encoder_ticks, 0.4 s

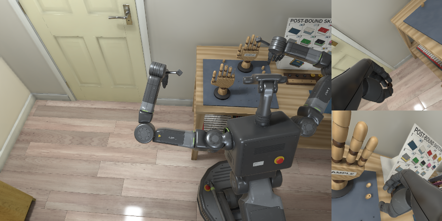R joints 149 43 -98 105 -97 110 -81, 558 -245 927, 0 0 -100, 68 -73 0, 28, tips 15 25 125, 21 68 125, 4 68 126, -13 69 122, -28 72 109. L joints 127 76 -66 102 96 -96 12, 506 394 919, -9 3 -100, -96 28 10, 8, tips 14 -34 125, 21 -59 127, 4 -56 125, -13 -73 122, -28 -75 109. Torso joints 64. Base. Camera -347 490 1917, 56 -6 -83, -16 -99 -4
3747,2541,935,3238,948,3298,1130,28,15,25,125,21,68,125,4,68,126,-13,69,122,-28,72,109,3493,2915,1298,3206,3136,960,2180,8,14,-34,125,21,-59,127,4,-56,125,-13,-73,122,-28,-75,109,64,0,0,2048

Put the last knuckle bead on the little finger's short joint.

3747,2516,877,3197,945,3274,1178,29,15,24,125,21,68,125,4,68,125,-13,69,122,-28,72,109,3599,2758,1323,3178,3137,864,2333,0,13,-40,123,21,-55,126,4,-53,124,-13,-73,122,-28,-75,109,63,0,0,2048
